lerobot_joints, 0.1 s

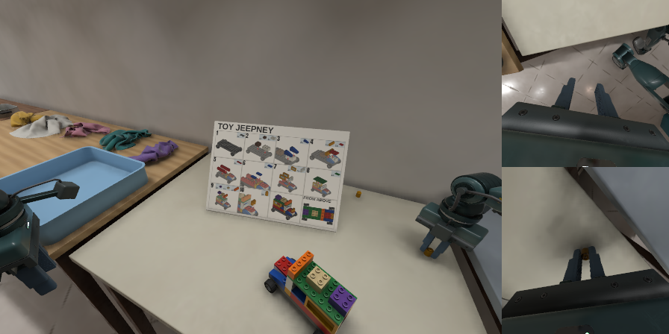R joints 80 80 -94 87 -92 76 71, 415 -511 18, 0 -1 -100, -89 -45 0, 14. L joints 110 80 -102 127 97 -93 -8, 340 326 151, 0 -1 -100, -81 -58 0, 37. Torso joints 291. Base. Camera 119 -7 491, 84 -7 -53, -8 -100 0
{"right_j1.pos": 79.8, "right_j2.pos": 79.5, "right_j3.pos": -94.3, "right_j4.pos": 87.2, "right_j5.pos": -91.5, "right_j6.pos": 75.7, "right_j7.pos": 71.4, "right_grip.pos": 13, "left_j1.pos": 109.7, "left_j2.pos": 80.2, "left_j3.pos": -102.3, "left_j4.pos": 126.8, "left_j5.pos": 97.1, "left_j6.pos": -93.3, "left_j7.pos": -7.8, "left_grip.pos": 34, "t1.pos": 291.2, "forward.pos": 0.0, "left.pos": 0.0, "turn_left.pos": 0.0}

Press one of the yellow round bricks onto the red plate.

{"right_j1.pos": 79.8, "right_j2.pos": 79.5, "right_j3.pos": -94.3, "right_j4.pos": 87.2, "right_j5.pos": -91.5, "right_j6.pos": 75.7, "right_j7.pos": 71.4, "right_grip.pos": 0, "left_j1.pos": 109.7, "left_j2.pos": 80.2, "left_j3.pos": -102.2, "left_j4.pos": 126.8, "left_j5.pos": 97.1, "left_j6.pos": -93.3, "left_j7.pos": -7.8, "left_grip.pos": 34, "t1.pos": 291.2, "forward.pos": -0.1, "left.pos": 0.0, "turn_left.pos": 0.0}
